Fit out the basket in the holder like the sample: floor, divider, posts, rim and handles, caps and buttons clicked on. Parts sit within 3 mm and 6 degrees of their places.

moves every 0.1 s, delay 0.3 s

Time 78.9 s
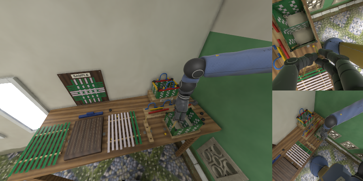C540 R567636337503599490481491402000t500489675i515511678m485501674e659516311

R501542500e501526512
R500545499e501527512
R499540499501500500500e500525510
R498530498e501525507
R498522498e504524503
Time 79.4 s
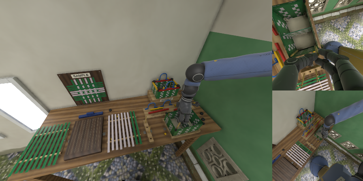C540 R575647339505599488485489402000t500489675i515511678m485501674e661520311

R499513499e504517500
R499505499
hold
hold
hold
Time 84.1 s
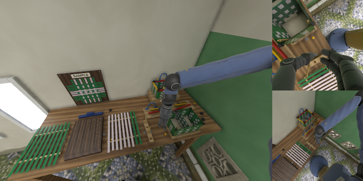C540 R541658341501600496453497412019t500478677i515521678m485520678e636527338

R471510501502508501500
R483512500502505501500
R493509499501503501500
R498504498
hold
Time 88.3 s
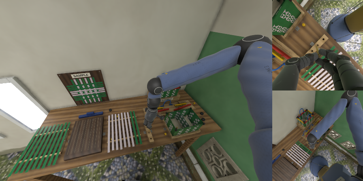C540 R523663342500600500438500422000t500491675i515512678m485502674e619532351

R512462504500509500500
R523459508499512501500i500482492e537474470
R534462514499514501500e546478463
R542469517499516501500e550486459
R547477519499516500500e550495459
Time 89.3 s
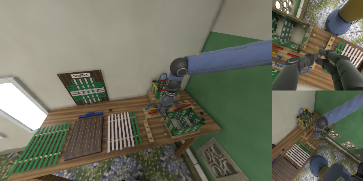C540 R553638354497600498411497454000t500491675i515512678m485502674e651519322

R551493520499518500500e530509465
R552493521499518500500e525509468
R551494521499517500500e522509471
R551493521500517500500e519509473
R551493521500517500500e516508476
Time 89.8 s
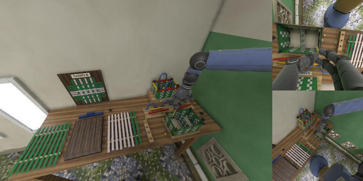C540 R578636364494600497402494481000t500491675i515512678m485502674e665522307

R552493520500517499500e513509480
R551493520499515499500e511507483
R549495520500514500500t500514493i500481491e508505486
R545499518500513500500
R538506515500511499500
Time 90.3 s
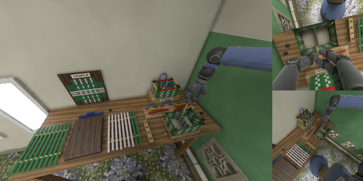C540 R608633376492600497401492515000t500491675i515512678m485502674e675527291

R524518509500507499500
R512531505500505499500
R503541501e501516505
R499546499e499516508
R498542498e500516506
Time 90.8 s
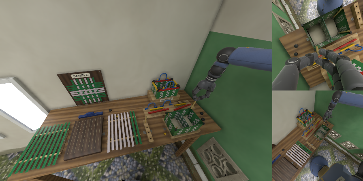C540 R625640382490600497406492532000t500491675i515512678m485502674e677532289

R498535499e499516507
R498526499e500512504
R498517499e499508504
R499508499
hold
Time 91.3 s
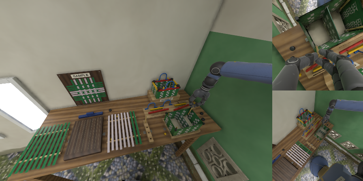C540 R626661382491600497406492532000t500491675i515512678m485502674e676538292

hold
hold
hold
hold
R498499500
R497500501
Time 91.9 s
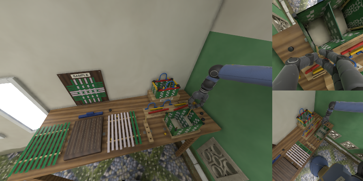C540 R626663383491600498406492532000t500491675i515512678m485502674e676539293

R497501500t500513494i500480491
R498501499
R499501499
R499501499
R499501499
R499501499
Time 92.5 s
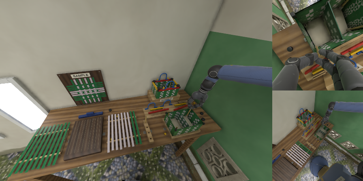C540 R625664383491600498406492532000t500491675i515512678m485502674e676540293

hold
hold
hold
Rt500507497i500490496m500497499
Rt500501500i500499500m500499500
Rt500498500i500501500m500502500
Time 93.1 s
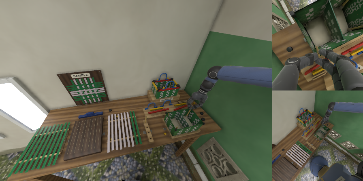C540 R625665383491600498406492532000t500491675i515512678m485502674e676540294

Rt500497500i500502500m500503500
Rt500496499i500503499m500504499
Rt500492500i500507499m500510501
Rt500491500i500507499m500512502
Rt500493501i500505500m500512503
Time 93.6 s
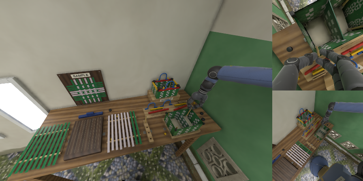C540 R625665383491600498406492532000t500488676i515515679m485504675e676540294

Ri500502500
Rm500505502
hold
Rm500502501
R498493499
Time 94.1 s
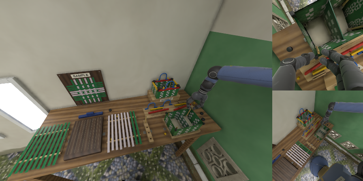C540 R625665383491600498406492532018t500479676i515521678m485518677e676540294

R496484499500501500500
R487480497500502500500
R472484494500503499500
R459490492500505499500e492494513
R450494491500506499500
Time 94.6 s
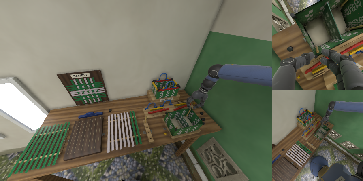C540 R624662383491600498406492533019t500479676i515521678m485520678e676539293

R446497491500507499500
R445498490500507499500e484498525
R445498489500507499500
R445497489500508499500
R445498489499508499500e480499529
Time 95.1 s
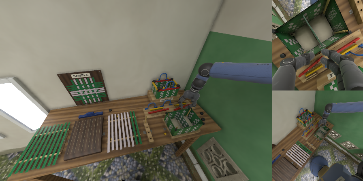C540 R602658380493600499410494543019t500479676i515521678m485520678e672537300

R445497490500508499500e476498531
R445498490500508499500e473497532
R445498490500508499500e472499532
R446497491500508499500e470499532
R446498489500508499500e468501532
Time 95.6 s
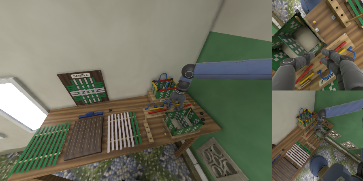C540 R571658374496600500417497556019t500479676i515521678m485520678e658534320

R445498490500508499500e464502533
R445498490499508500500e461501532
R447498490500507500500e462500529
R450499491500506499500e461502528
R456503492500505499500e466505524
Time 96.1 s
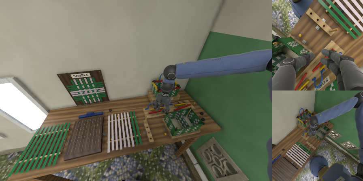C540 R543658370499600500427499568019t500479676i515521678m485520678e638533338

R464507493500504500500e471509519
R475511494500504500500e481510513
R486512497
R493510498500501500500
hold
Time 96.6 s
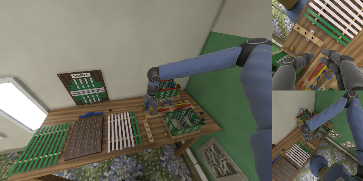C540 R523660367500600500433500574019t500479676i515521678m485520678e623534349

hold
hold
R499507498
R499514498
R499518498
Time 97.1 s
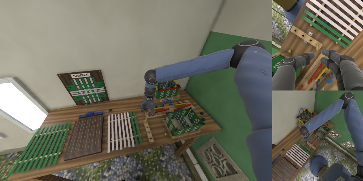C540 R521663366500600500434500575019t500479676i515521678m485520678e618537352

R499516499
R499513499
R499508499
R499504498
hold
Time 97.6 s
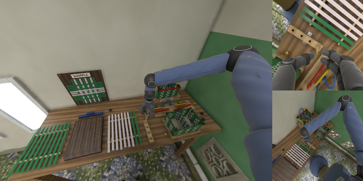C540 R521671366500600500434500575019t500479676i515521678m485520678e618542353

hold
Rt500503500i500496500m500496500
Rt500504500i500495500m500495500
Rt500504500m500495500
Rt500504500i500495500m500495500
Rt500504500i500495500m500495500
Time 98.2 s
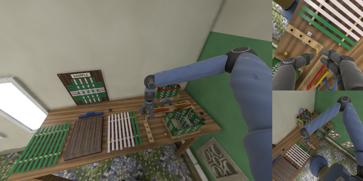C540 R521673366500600500434500575017t500480676i515520678m485519678e618544353

R499499499t500504500i500495500m500495500
Rt500504500i500495500m500495500
Rt500504500i500495500m500495500
Rt500503499i500497499m500497499
Rt500509495i500492496m500493496
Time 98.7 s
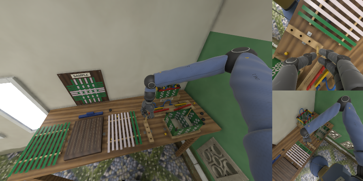C540 R521673366500600500434500575003t500486676i515512678m485511678e618544353

Rt500516492i500487493m500489494
Rt500516492i500485493m500489495
Rt500515493i500484493
hold
R499497499m500494497
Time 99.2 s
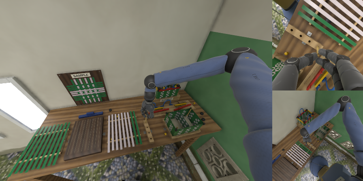C540 R521673366500600500434500575000t500490675i515512678m485503675e618544353

R499490499
R499482499i500483493e504488497
R499476499e505483496
R499475499e504484496
R499483499
R499493499
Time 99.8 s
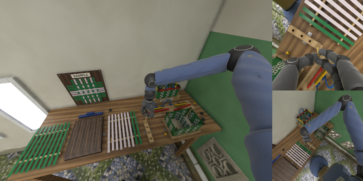C540 R521667366500600500434499575000t500490675i515512678m485502675e618539352

hold
hold
hold
R500487499500503500500
R503475498501505500500
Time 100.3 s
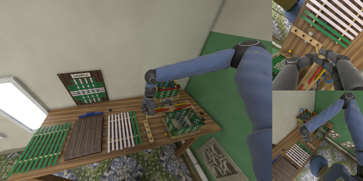C540 R521663366500600500434500575000t500490675i515512678m485502675e619537351

R511464497501507501500
R522460495500509501500e529478478
R533461493500511501500e538479471
R541469492501512501500e544482465
R547478491501513501500e543476460
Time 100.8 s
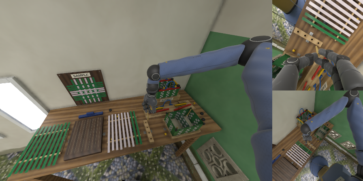C540 R525652365499600501440498580000t500490675i515512678m485502675e623532348

R550483491500513500500e544480458
R550488491500513500500e546494457
R551492490500514501500e548506454
R552493490501514501500e547509451
R552494490501514500500e544511451
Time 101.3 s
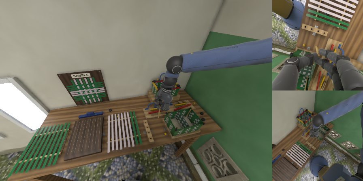C540 R547639362497600503459496591000t500490675i515512678m485502675e644520330

R552494490501514500500t500513494i500482492e541513449
R551494490501514500500e540515447
R551493491501514501500e535515446
R551494490500514500500e532515447
R552494490500514500500e529520447
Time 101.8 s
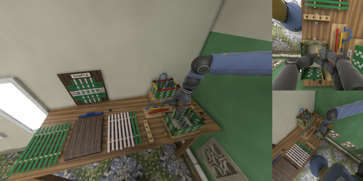C540 R575636357496600506484494599000t500490675i515512678m485502675e667524304

R552494490501514500500e526520446
R551493491501513500500
R551493491501513500500
R551494491501512500500
R549496491501511500500
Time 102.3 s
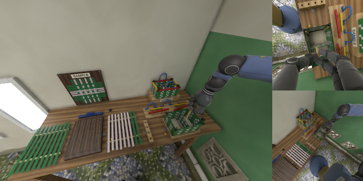C540 R605634351495600508512492599000t500490675i515512678m485502675e685534271

R542502492501509500500
R533511494500508499500
R519523496500505499500e503511485
R507533499500503499500e503507492
R501540499e502507497
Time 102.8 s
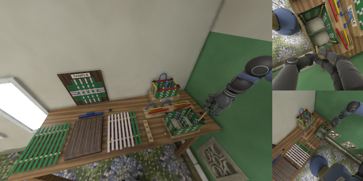C540 R628634348495599511529491595000t500490675i515512678m485502675e690545252

R499543499
R498539499501500500500
R498532498
R499523498
R499516499
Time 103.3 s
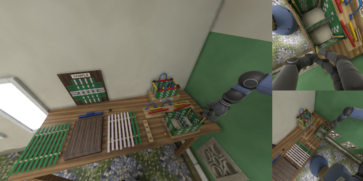C540 R631654347496599510533492594000t500490675i515512678m485502675e691549250

R498507499i500481491
R498501499
hold
hold
hold
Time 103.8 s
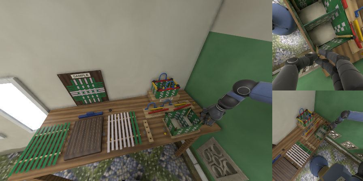C540 R631664347496599511533491594000t500490675i515511678m485502675e691551251

R500499501
R502499503
hold
R500500500
R499501499
hold
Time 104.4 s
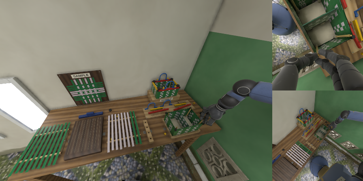C540 R632664348496599511533491594000t500490675i515511678m485502675e691551251

R499500499
R499500499
R499501499
R499502499
R499498499t500512495
